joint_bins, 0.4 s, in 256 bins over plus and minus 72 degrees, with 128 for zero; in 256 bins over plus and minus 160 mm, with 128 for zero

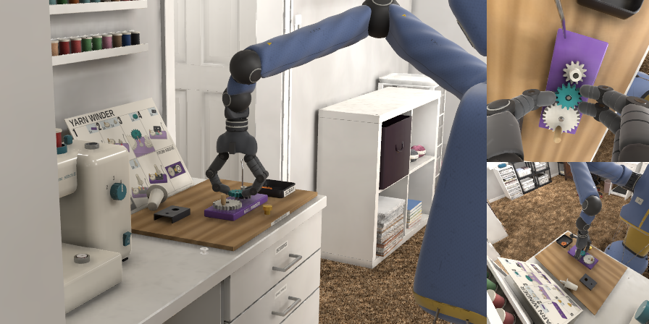R joints 119 14 -116 96 -69 25 -35, 773 23 839, 0 0 -100, -91 -42 0, 37, tips 0 -31 158, 15 28 160, -15 29 160. Torso joints 457. Camera -576 1587 1426, 63 -74 -23, -76 -65 0

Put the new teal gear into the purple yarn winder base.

127 128 128 128 129 127 128 38 128 128 128 128 128 128 128 128 128 128
